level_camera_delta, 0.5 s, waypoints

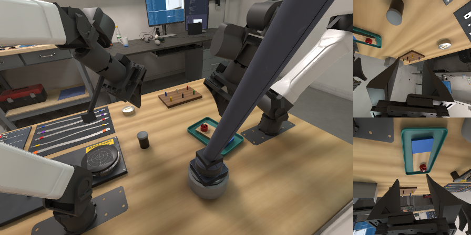R 143 284 423, -34 91 24, -64 -4 -77, 67. L -157 246 431, 33 79 52, -81 -4 58, 59. Camera 385, -4 59 81, 100 6 0

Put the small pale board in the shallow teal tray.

R506486518499494500500 L500500500500500500500
